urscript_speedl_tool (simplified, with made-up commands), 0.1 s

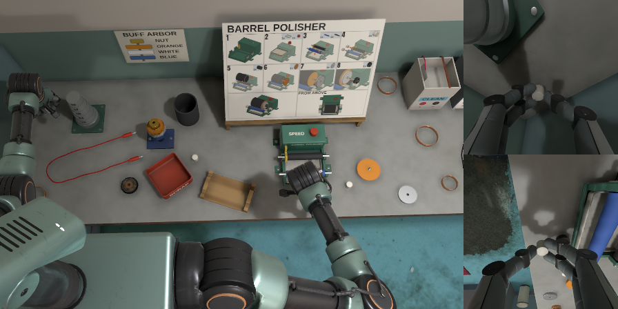R 233 1207 325, 27 96 1, -4 0 100, 8, tips 0 -13 145, 12 13 146, -12 11 146. L -607 1212 637, -20 96 20, -68 2 -73, 8, tips 0 11 145, 12 -15 147, -12 -12 146. Base. Camera 1256, -1 93 37, 100 1 0

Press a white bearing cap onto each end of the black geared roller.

right: speedl(in_tool([0.133, 0.098, -0.088, -0.08, 0.69, -0.06]), a=5)
right: rq_move(255)
right: set_thumb([0.000, 0.000, 0.000])
right: set_index([0.000, 0.000, 0.000])
right: set_middle([0.000, 0.000, 0.000])
left: speedl(in_tool([0.130, 0.066, -0.085, 0.17, 0.61, -0.34]), a=5)
left: rq_move(255)
left: set_thumb([0.000, -0.011, -0.002])
left: set_index([0.000, 0.017, -0.006])
left: set_middle([0.000, 0.010, -0.005])
set_base([0.000, 0.000, 0.00])
